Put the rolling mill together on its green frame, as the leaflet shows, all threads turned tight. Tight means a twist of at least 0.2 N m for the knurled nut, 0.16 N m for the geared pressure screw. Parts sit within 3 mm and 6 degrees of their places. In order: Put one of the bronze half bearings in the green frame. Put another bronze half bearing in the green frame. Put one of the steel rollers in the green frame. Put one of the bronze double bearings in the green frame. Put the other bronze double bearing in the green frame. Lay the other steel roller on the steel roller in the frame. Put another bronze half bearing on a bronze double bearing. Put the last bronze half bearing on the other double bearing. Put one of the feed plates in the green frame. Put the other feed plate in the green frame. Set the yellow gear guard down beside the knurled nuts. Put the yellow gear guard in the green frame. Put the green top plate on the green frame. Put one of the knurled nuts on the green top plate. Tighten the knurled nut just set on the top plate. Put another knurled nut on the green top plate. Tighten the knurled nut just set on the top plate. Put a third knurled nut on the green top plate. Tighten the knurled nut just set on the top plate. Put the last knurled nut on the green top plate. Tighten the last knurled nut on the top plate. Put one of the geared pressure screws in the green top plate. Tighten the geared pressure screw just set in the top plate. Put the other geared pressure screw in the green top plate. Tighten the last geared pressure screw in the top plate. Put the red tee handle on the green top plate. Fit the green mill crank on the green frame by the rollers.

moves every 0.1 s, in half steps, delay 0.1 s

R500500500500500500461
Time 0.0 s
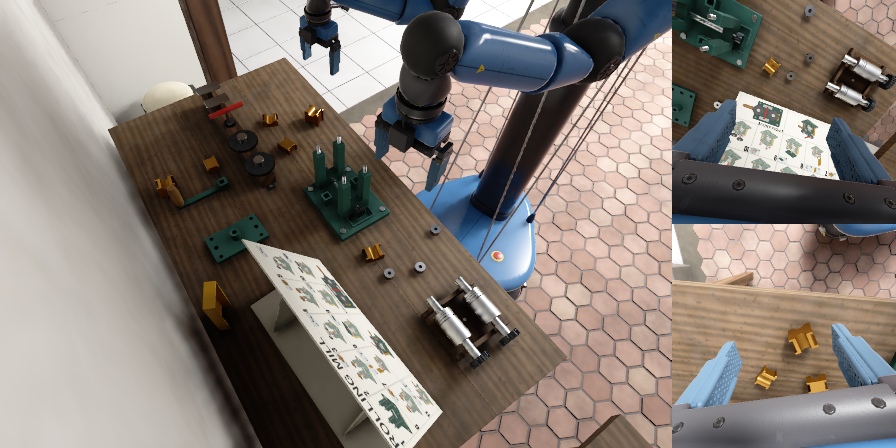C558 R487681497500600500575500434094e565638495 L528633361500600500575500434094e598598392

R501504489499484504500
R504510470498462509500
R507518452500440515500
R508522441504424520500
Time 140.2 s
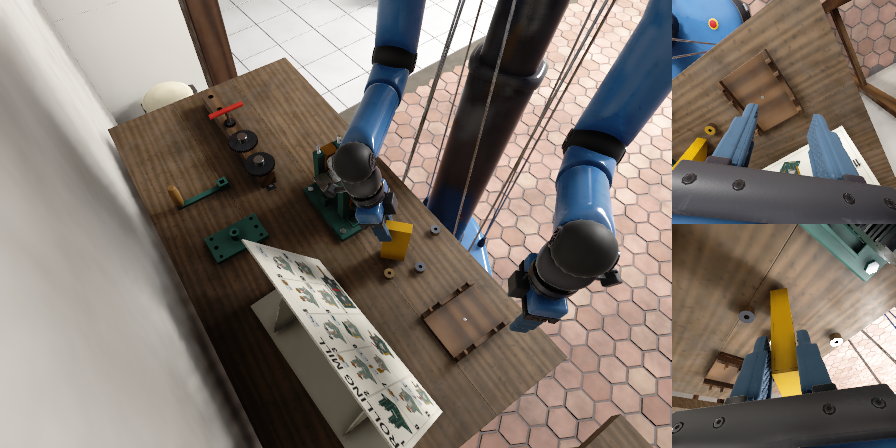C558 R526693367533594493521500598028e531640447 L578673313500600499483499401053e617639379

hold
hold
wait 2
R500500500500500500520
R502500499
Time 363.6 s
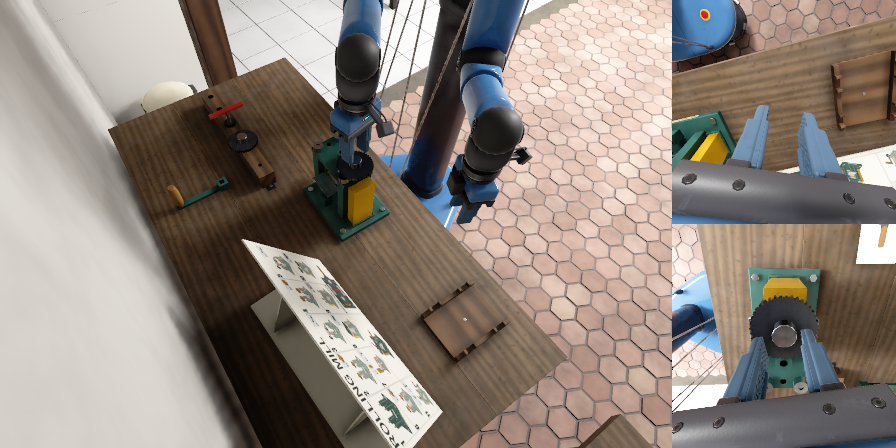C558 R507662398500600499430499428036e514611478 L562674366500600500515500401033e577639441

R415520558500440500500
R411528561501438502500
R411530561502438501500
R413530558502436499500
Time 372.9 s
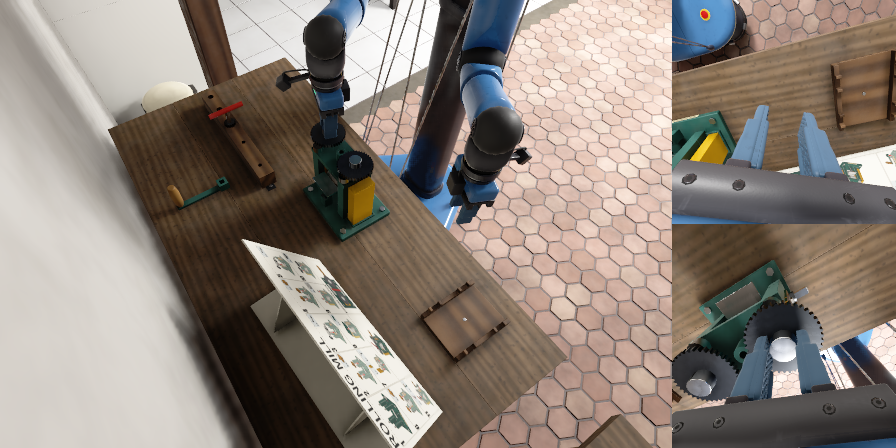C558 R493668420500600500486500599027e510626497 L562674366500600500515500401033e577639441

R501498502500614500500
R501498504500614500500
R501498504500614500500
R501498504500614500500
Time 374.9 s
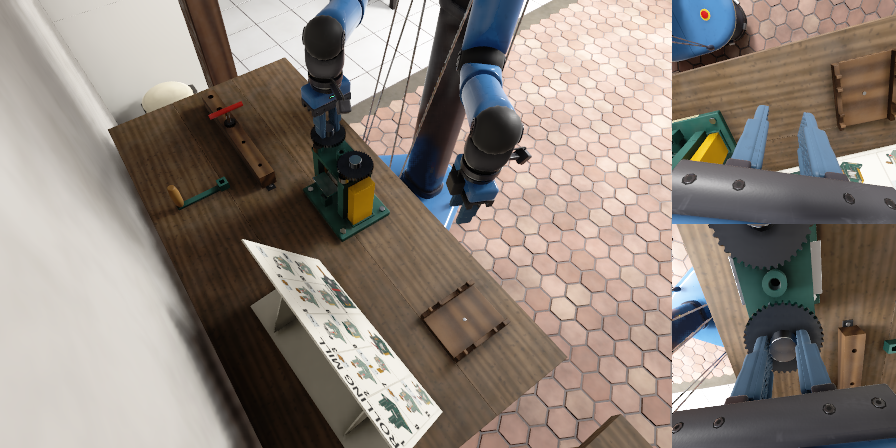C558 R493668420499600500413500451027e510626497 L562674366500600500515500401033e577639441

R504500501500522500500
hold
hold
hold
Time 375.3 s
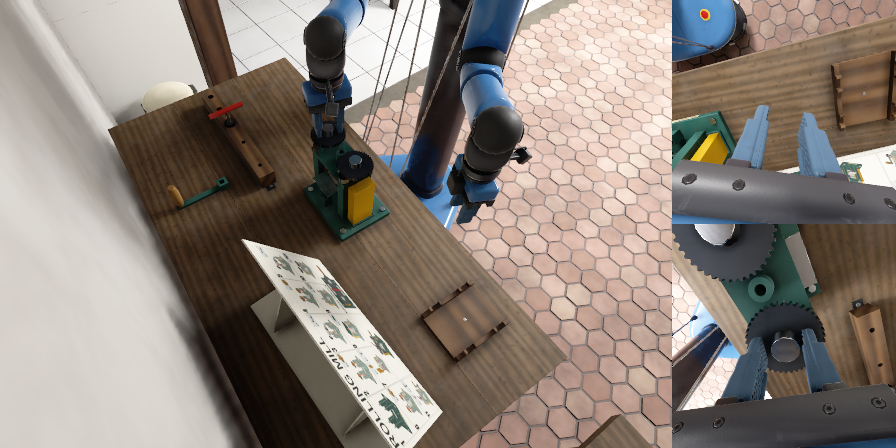C558 R493668420500600500405500469038e510626497 L562674366500600500515500401033e577639441

R500500500499492498500
R500500500499452498500
R498500501500408500500
R500498500500390500500
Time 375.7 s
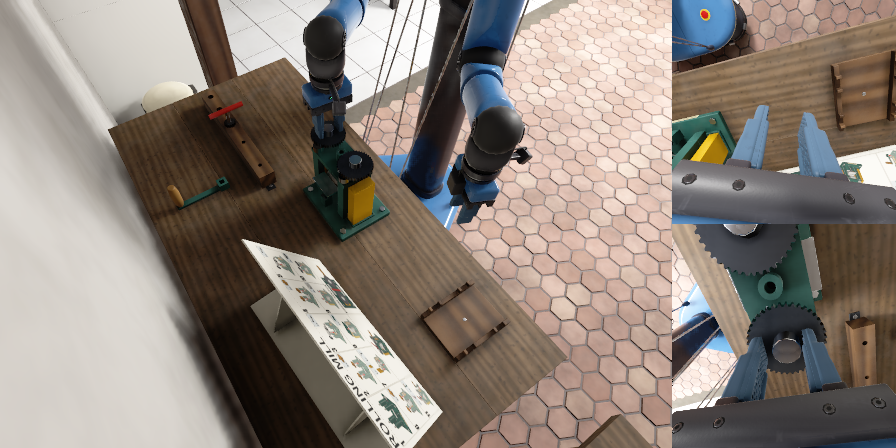C558 R494668420500600500416500446038e510626497 L562673366500600500515500401033e577639441

R502498499500386500500
R500500500500386500500
R501500502500386500500
R501500502500386500500
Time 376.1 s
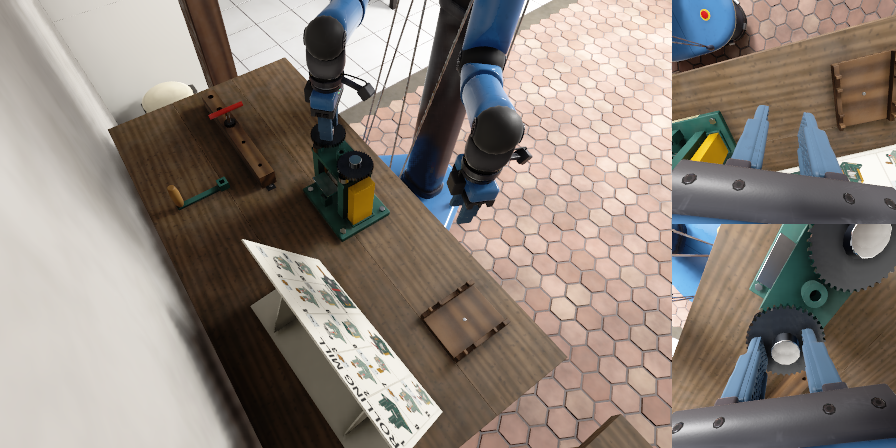C558 R494668420500600500486500401038e510626496 L562674366500600500515500401033e577639441

R500500500500386500500
R500500500500386500500
R500498500500384500500
R500498500500384500500
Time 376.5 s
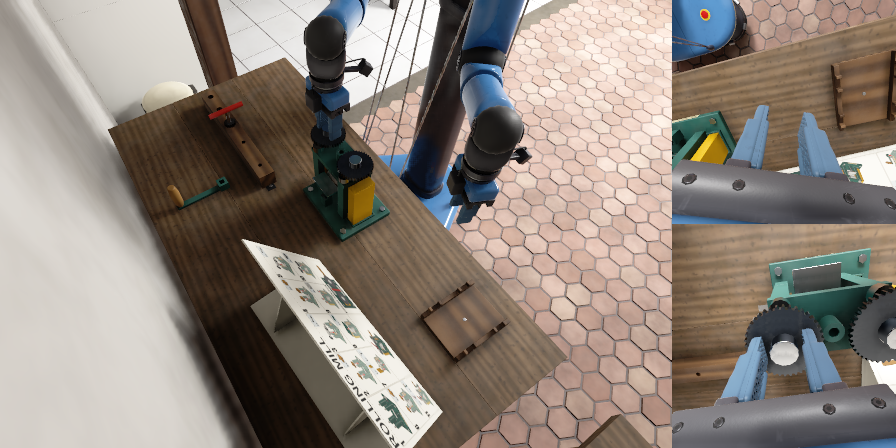C558 R494668420500600500567500426038e510626497 L562673366500600500515500401033e577639441

R500498500500386500500
R500500500500386500500
R500500500500386500500
R500500500500386500500
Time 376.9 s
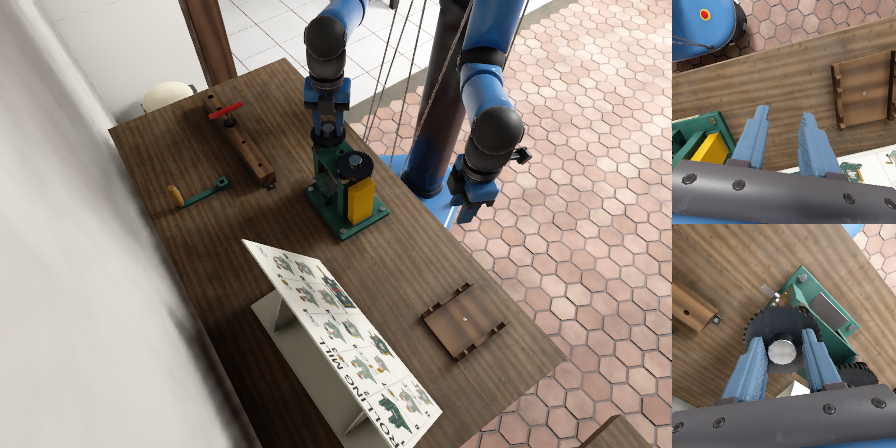C558 R494668420500600500600500504038e510626497 L562673366500600500515500401033e577639441

R500500500500386500500
R501500502500386500500
R501498502500386500500
R500498500500386500500
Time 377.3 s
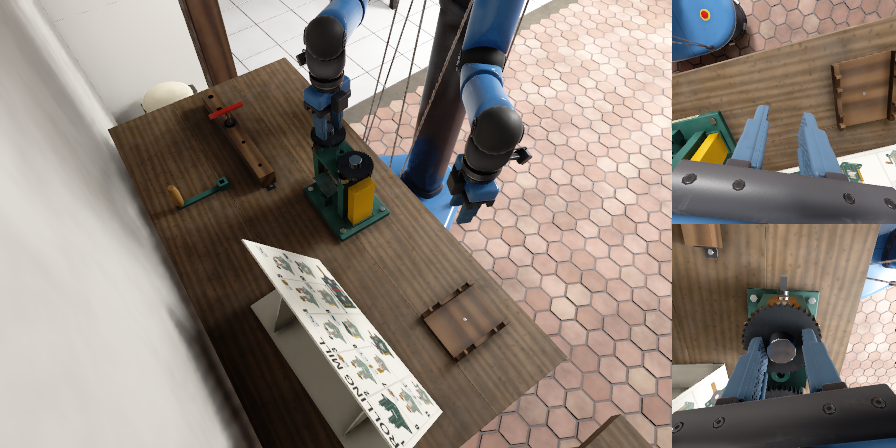C558 R494668420500600500561500579038e510626497 L562673366500600500515500401033e577639441

R500500500500386500500
R500500500500386500500
R500500500500386500500
R500498500500384500500
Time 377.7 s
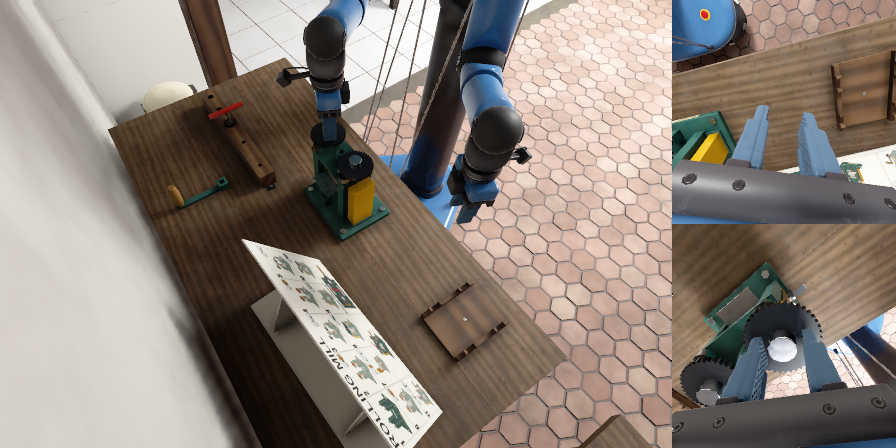C558 R494668420500600500479500598038e510626497 L562673366500600500515500401033e577639441

R501500502500394500462
R501500502500434500500
hold
hold
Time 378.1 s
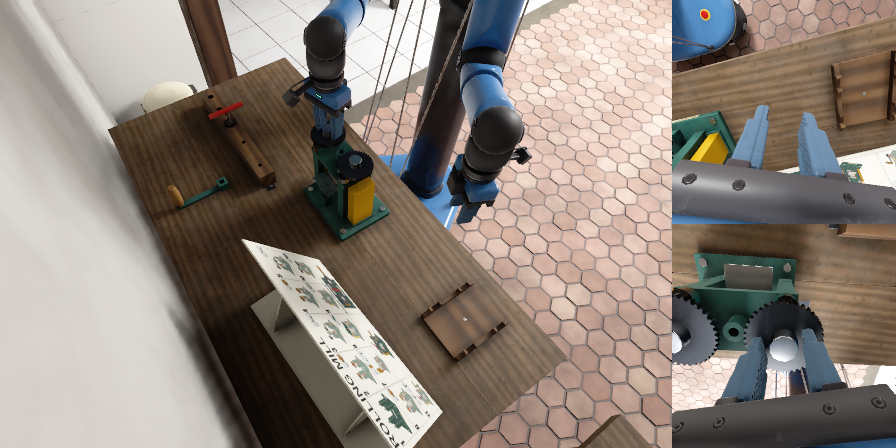C558 R494668420500600500426500567038e510626497 L562673366500600500515500401033e577639441

R500498500500500500500
hold
R500500500500508500500
R500500500500548500500
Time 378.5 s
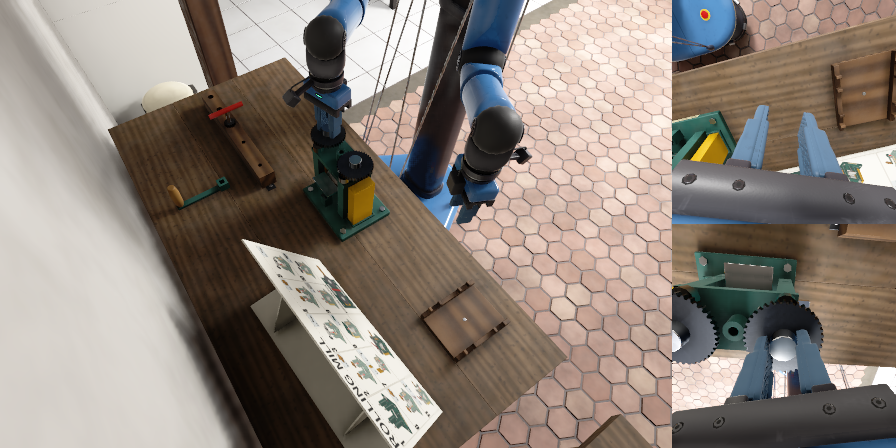C558 R493668420500600500426500567027e510626497 L562673366500600500515500401033e577639441

R500500500500592500500
R500500500500612500500
R500500500500614500500
R501500502500614500500
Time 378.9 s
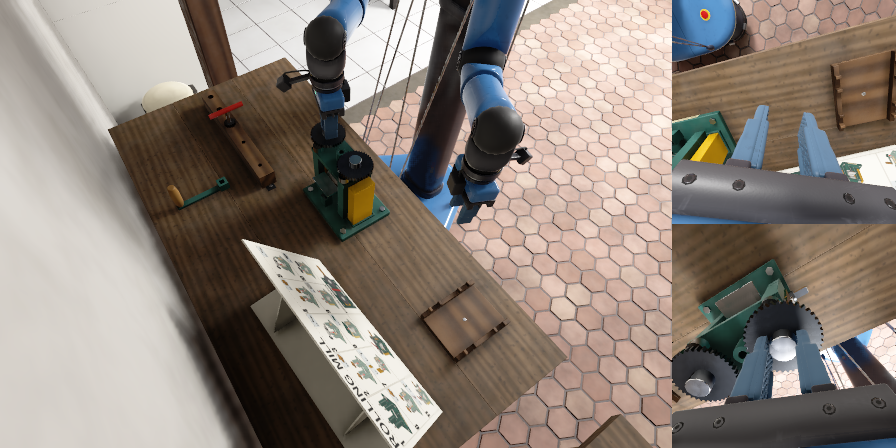C558 R494668420500600500485500599027e510626497 L562674366500600500515500401033e577639441

R499500502500614500500
R499500504500614500500
R499500504500614500500
R500500506500614500500
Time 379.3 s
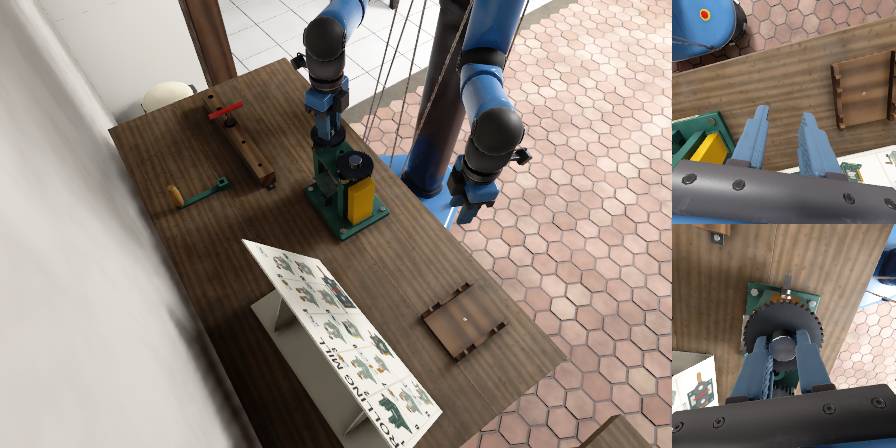C558 R494668420500600500566500575027e510626496 L562674366500600500515500401033e577639441

R502500506500614500500
R502500506502614499500
R502500508502614499500
R504500507502616499500
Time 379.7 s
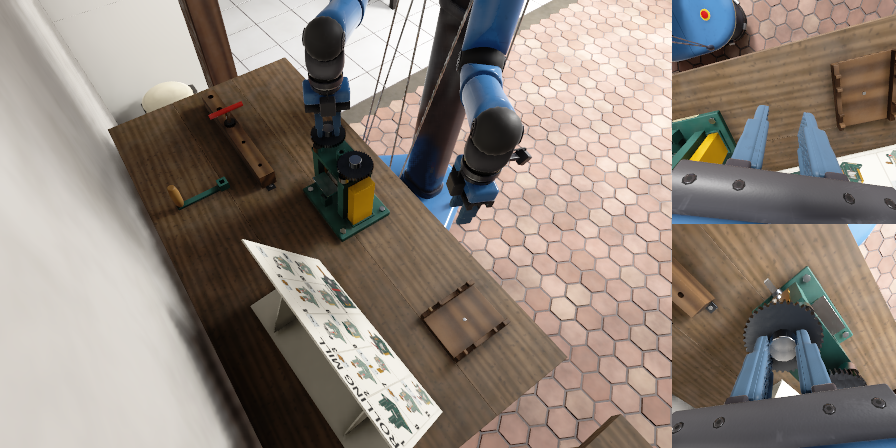C558 R493668419500600499600500498027e510626497 L562674366500600500515500401033e577639441

R504500507502614499500
R506500507502614499500
R506500507502614499500
R506500507501614498500
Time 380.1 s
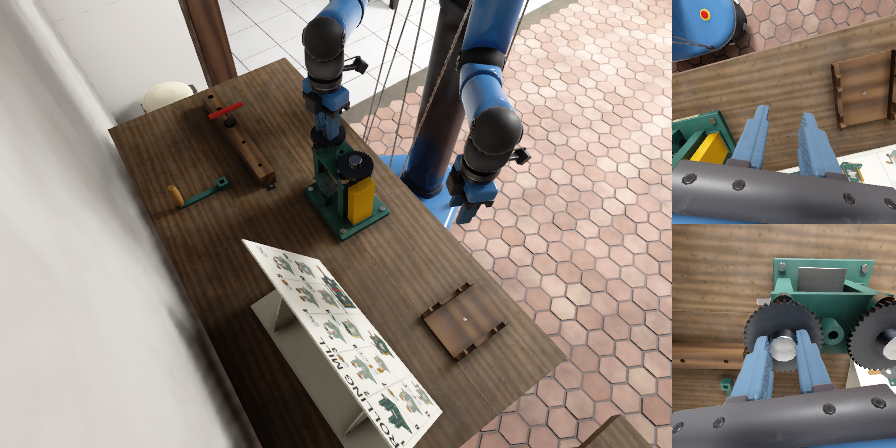C558 R493668420499600499562500422027e510626497 L562674366500600500515500401033e577639441

R508500506501614498500
R508500506501614498500
R509500504501614498500
R509500504499612498500
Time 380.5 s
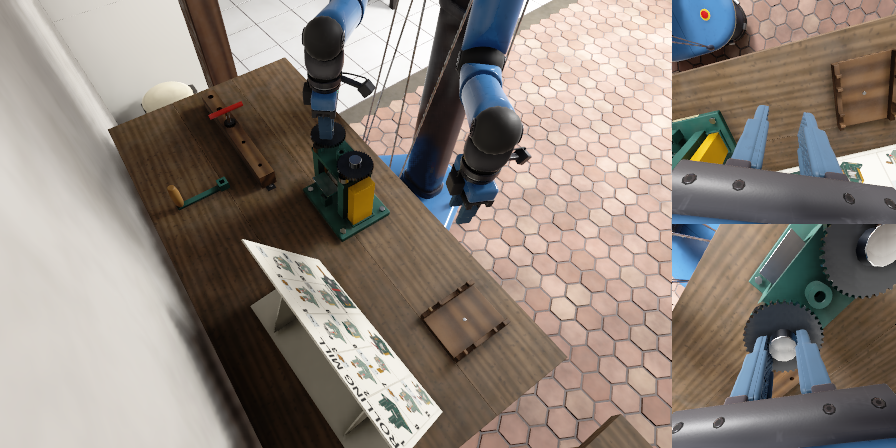C558 R492668420499600500480500402027e510626497 L562674366500600500515500401033e577639441

R509500502499612498500
R509500502499614498500
R508500500499606498511
R506500498499566498500
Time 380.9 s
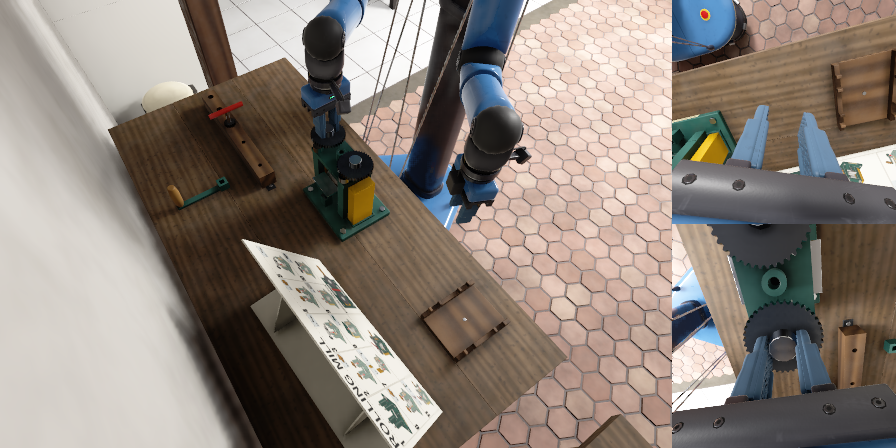C558 R493668421499600500412500452027e510626497 L562673366500600500515500401033e577639441

R506500498499522498500
hold
hold
hold
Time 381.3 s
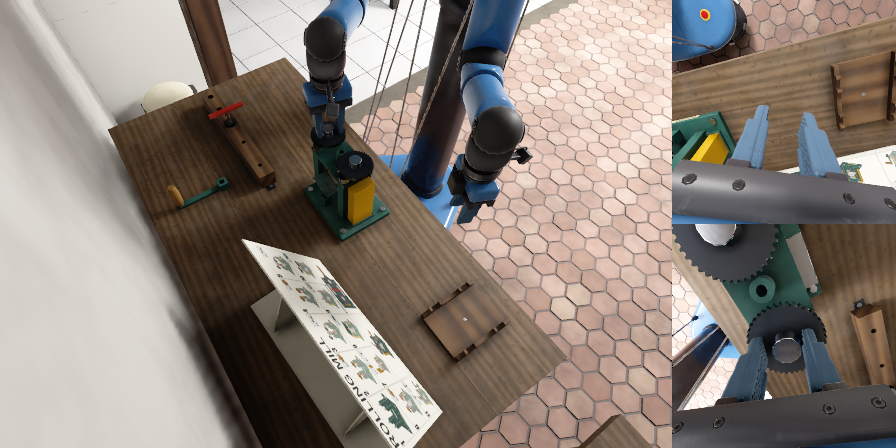C558 R494669420500600500405500469038e510626497 L562674366500600500515500401033e577639441

hold
hold
hold
R501498502
hold
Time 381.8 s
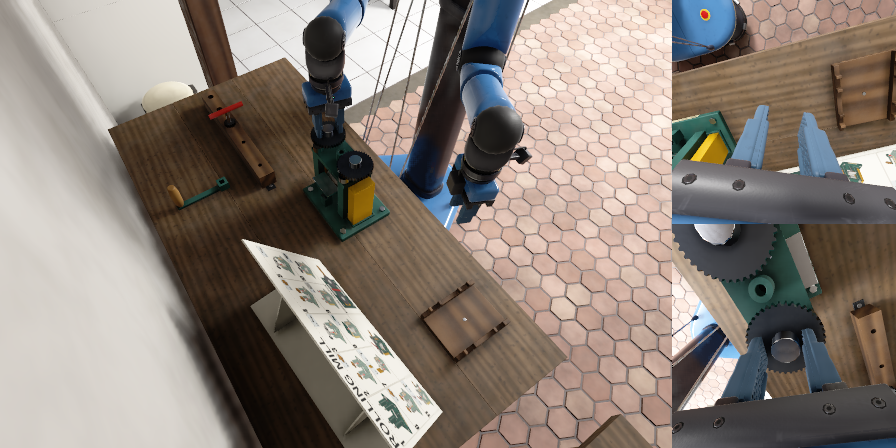C558 R493668420500600500405500469038e510626497 L562673366500600500515500401033e577639441

R498500501
R498500501
hold
R500500500500492500500
R500500500500452500500
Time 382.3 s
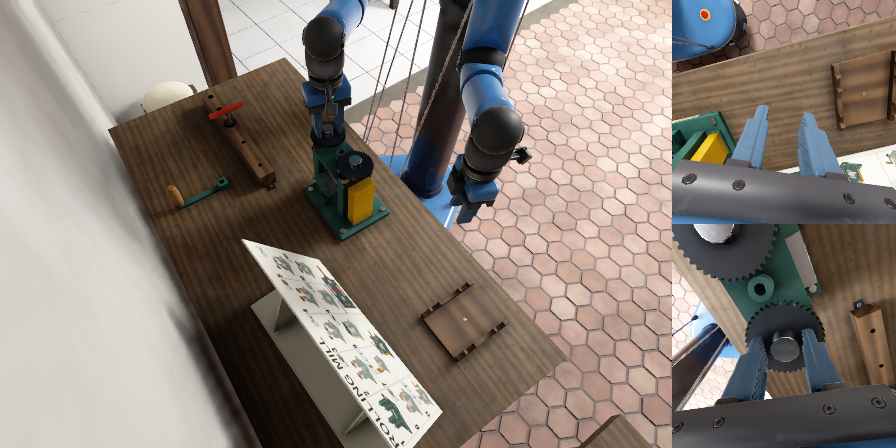C558 R493668420500600500405500469038e510626497 L562673366500600500515500401033e577639441

R500498500500410500500
R500498500500390500500
R501500502498386501500
R501500502500386500500
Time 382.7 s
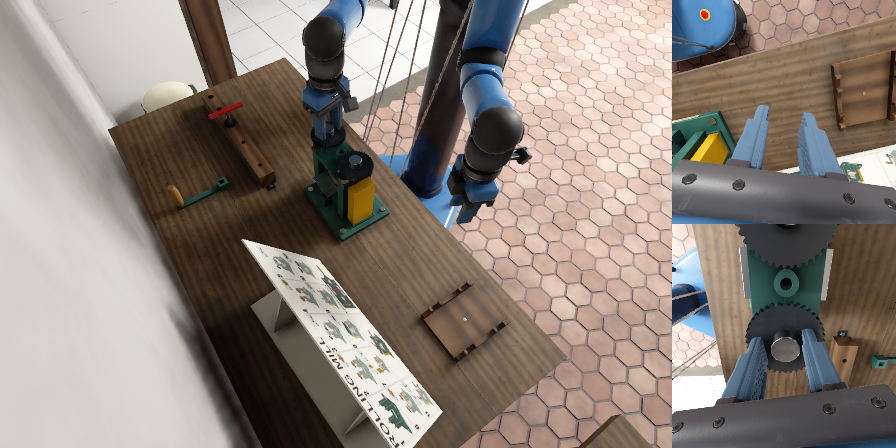C558 R493668420500600500437500422038e510626497 L562673366500600500515500401033e577639441

R500500500500386500500
R501498498500384500500
R500500500500384500500
R500500500500386500500
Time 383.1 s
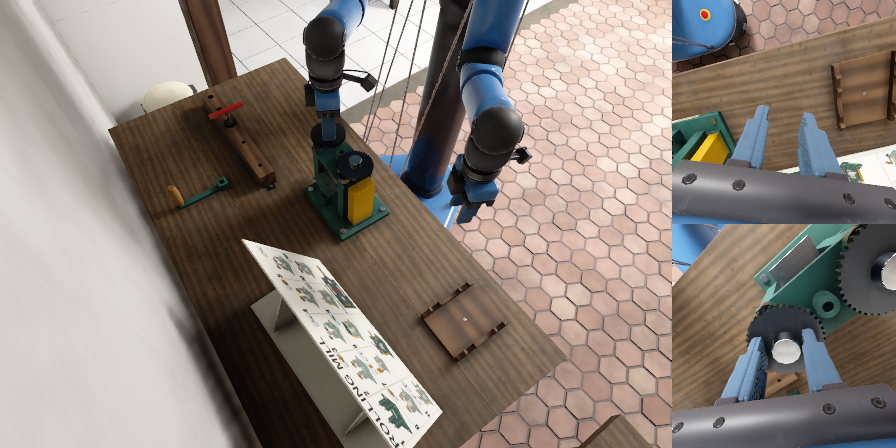C558 R493668420500600500519500402038e510626497 L562673366500600500515500401033e577639441

R501500502500386500500
R501500502500386500500
R500500500500386500500
R500498500500384500500
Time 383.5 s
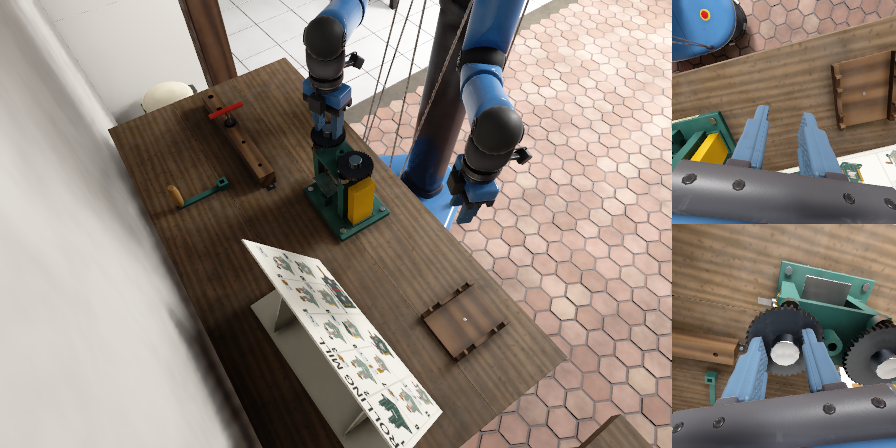C558 R493669421500600500587500451038e510626497 L562673366500600500515500401033e577639441

R500498500500386500500
R500500500500386500500
R500500500500386500500
R500498500500386500500
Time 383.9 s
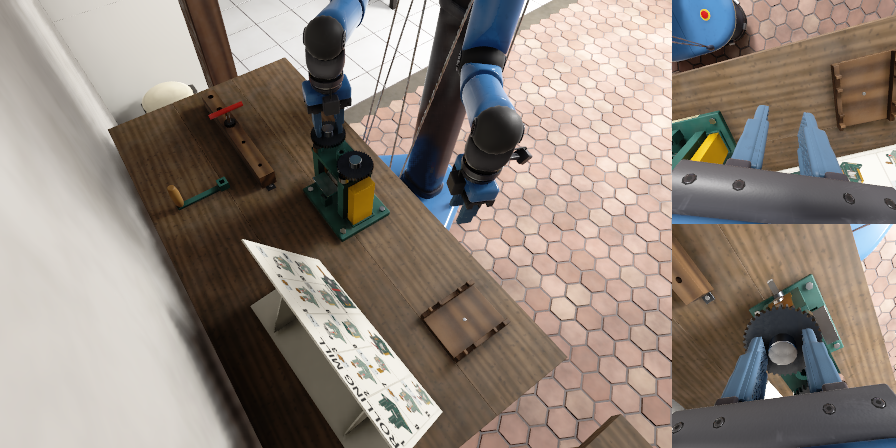C558 R493669420500600500593500536038e510626497 L562673366500600500515500401033e577639441

R500500500500386500500
R501500502500386500500
R501500502500386500500
R500500500500384500500
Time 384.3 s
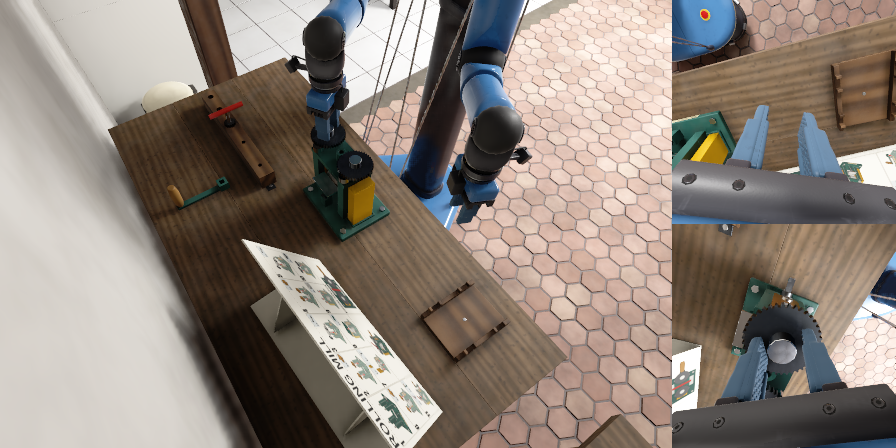C558 R493668420500600500533500594038e510626497 L562673366500600500515500401033e577639441

R500500500500386500500
R500498500500386500500
R500498500500394500462
R500500500498434501500
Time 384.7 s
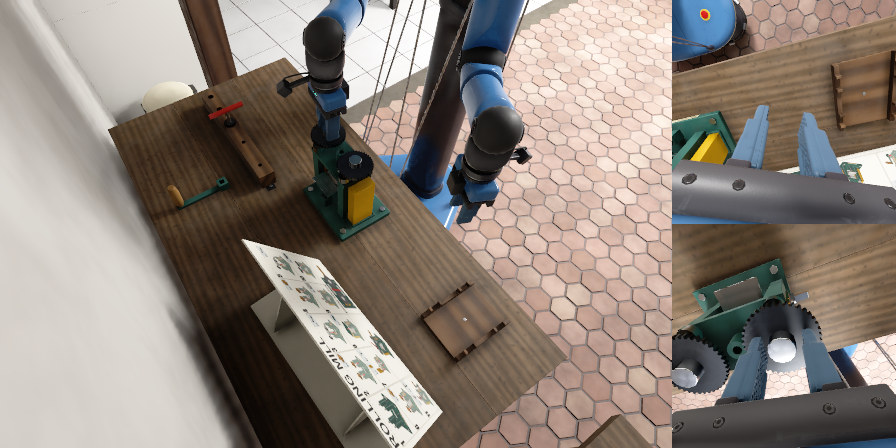C558 R493669420500600501448499586038e510626497 L562673366500600500515500401033e577639441

R501500502500476500500
hold
hold
hold
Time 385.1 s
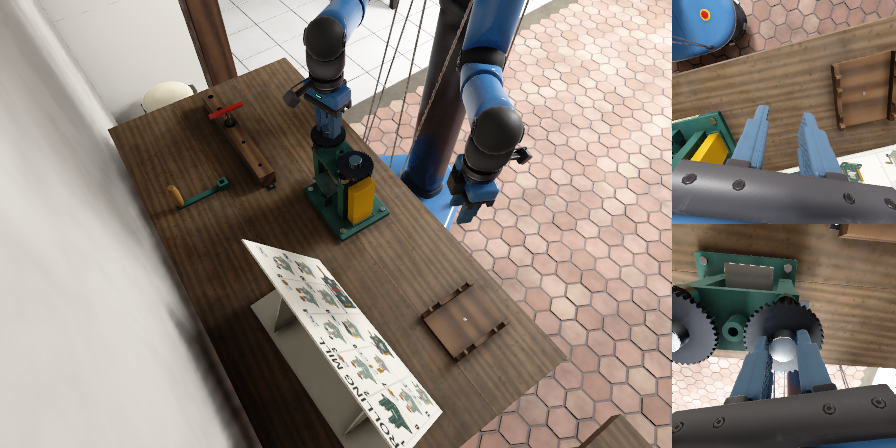C558 R493669420500600500425500566028e510626497 L562673366500600500515500401033e577639441

R500498500500510500500
R500498500500550500500
R500500500500592500500
R499500502500610500500
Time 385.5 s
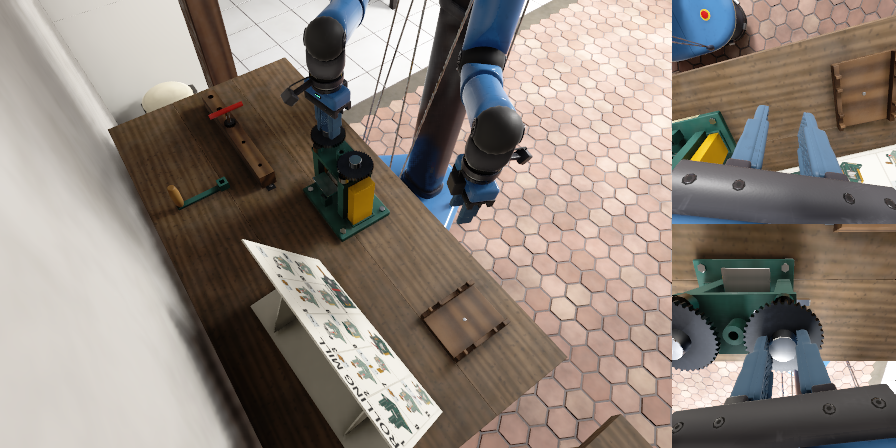C558 R494669420500600500437500578027e510626497 L562674366500600500515500401033e577639441

R499500502500614500500
R499500502500614500500
R497500505500614500500
R497500505500616500500
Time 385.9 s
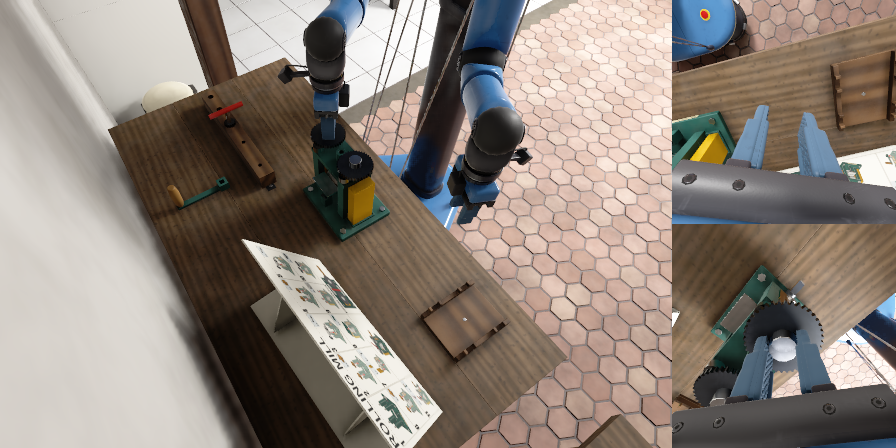C558 R494669420500600500517500599027e510626497 L562674366500600500515500401033e577639441

R497500505500616500500
R498500507500614500500
R500500506502614499500
R500500508502616499500
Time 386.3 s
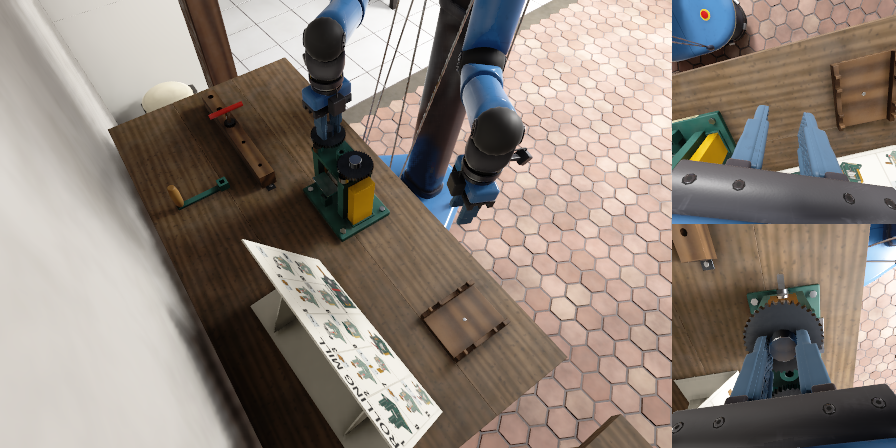C558 R493669419500600499586500550027e510626497 L562674366500600500515500401033e577639441

R500500508502616499500
R503500510502614499500
R503500510502614499500
R503500510502614499500
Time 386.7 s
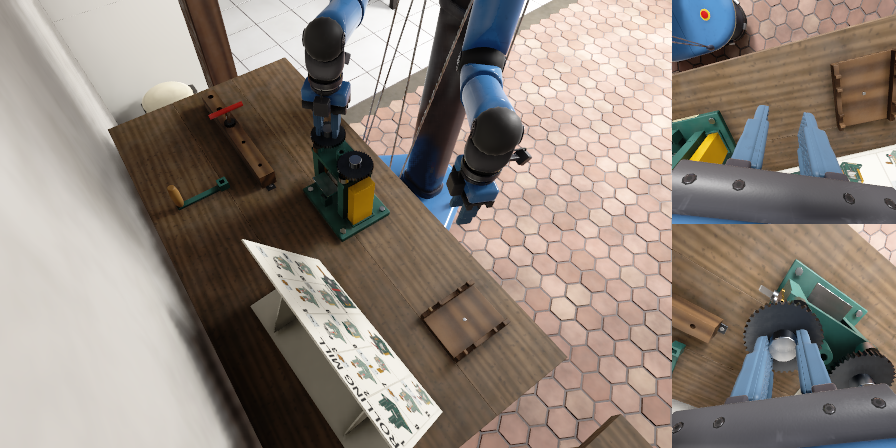C558 R493669419500600499594500466027e510626497 L562674366500600500515500401033e577639441

R505500509501614498500
R505500509501614498500
R506500507501616498500
R506500507501614498500
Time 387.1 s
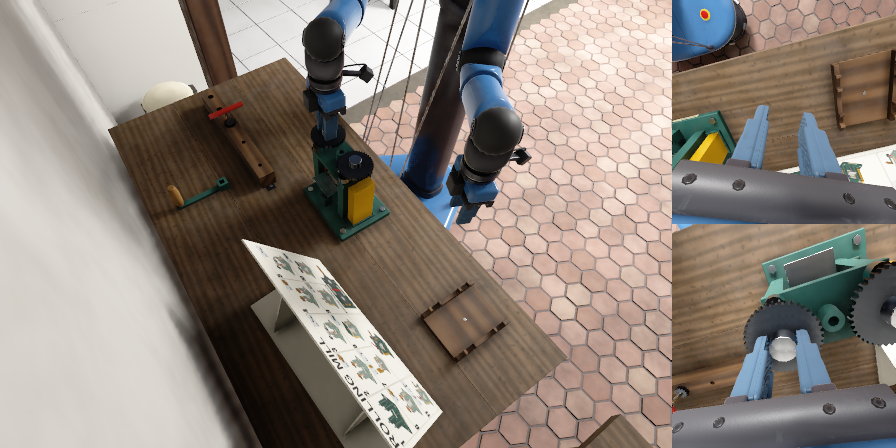C558 R492669420499600500534500406027e510626497 L562674366500600500515500401033e577639441

R506500507501614498500
R507500504499614498500
R507500504499614498500
R507500502499614498500
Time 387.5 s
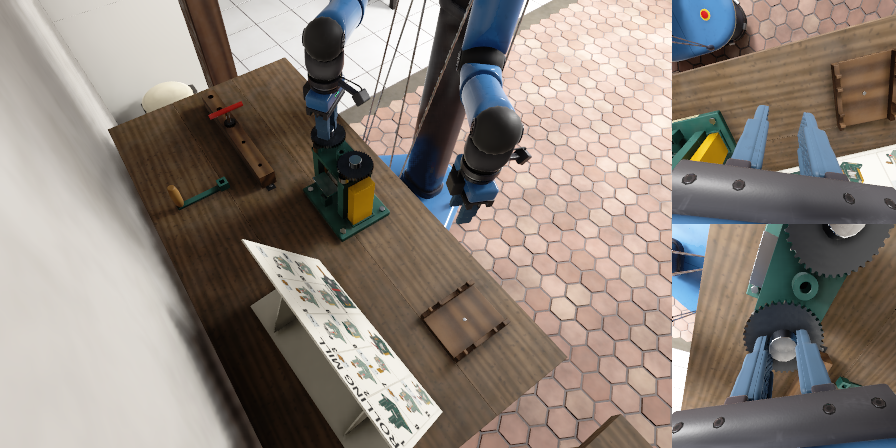C558 R493669420499600500450500413027e510626497 L562674366500600500515500401033e577639441

R505498503499606498511
R504498501499566498500
R504498501499524498500
hold
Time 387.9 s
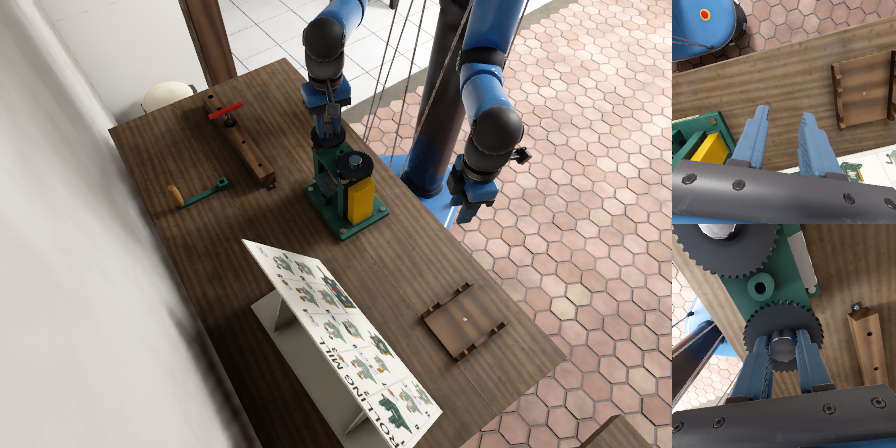C558 R493669421499600500405500467027e510626497 L562674366500600500515500401033e577639441

hold
hold
R500500500500492500500
R500500500500452500500
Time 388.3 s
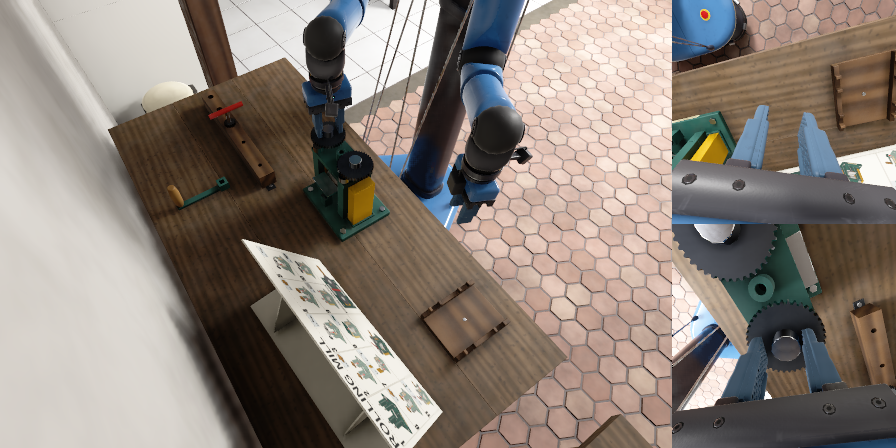C558 R493669421500600500405500469038e510626497 L562673366500600500515500401033e577639441

R500500500500408500500
R500500500500388500500
R500500500500386500500
R500500500500386500500
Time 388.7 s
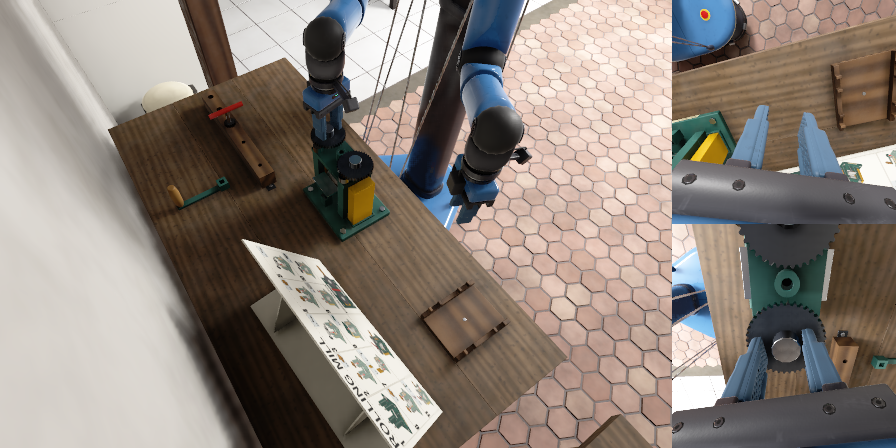C558 R493669420500600500437500422038e510626497 L562673366500600500515500401033e577639441

R500498500500386500500
R500498500500386500500
R500500500499386498500
R500500500499384498500
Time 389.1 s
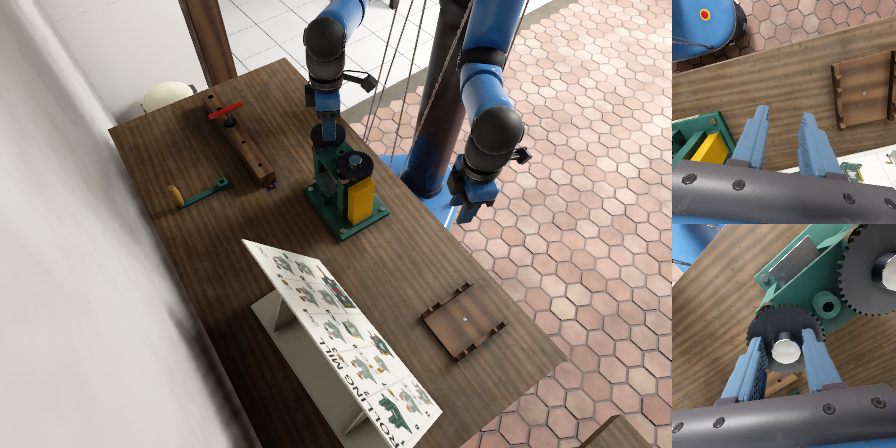C558 R493669420500600500519500402038e510626497 L562673366500600500515500401033e577639441

R500500500500386500500
R500498500500386500500
R501498502500386500500
R501500502500386500500
